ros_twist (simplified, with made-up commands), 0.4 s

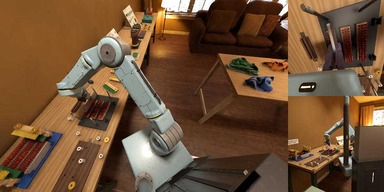R 517 295 912, 27 -21 -94, -63 -77 -1, 5. Camera 4 150 1466, 52 -28 -81, -47 -88 0

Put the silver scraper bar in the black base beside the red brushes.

twist: {linear: {x: -0.151, y: -0.198, z: -0.001}, angular: {x: 0.00, y: 0.00, z: 0.00}}
gripper: {position: 0.001}
